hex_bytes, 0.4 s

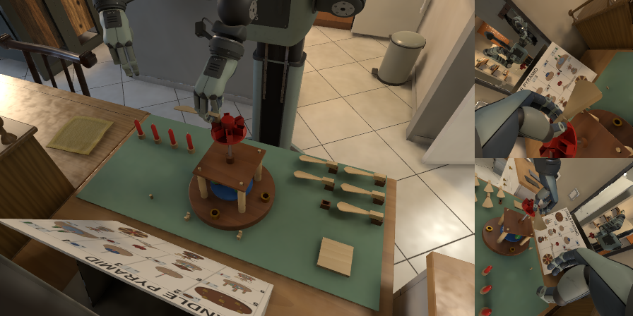R -249 344 589, 0 100 0, 24 0 -97, 31, tips 13 18 105, 20 61 105, 5 61 105, -9 34 56. L -63 375 454, -1 100 -2, 46 2 89, 8, tips 13 -28 104, 20 -49 105, 6 -48 105, -8 -36 47. Base. Camera 646, -2 75 66, 100 2 0

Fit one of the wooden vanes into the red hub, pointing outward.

8008008008008008009E1800800800800800800800800800800800800800800800800800800DDB80187981F8027CD80D8017C0819800800800800800800
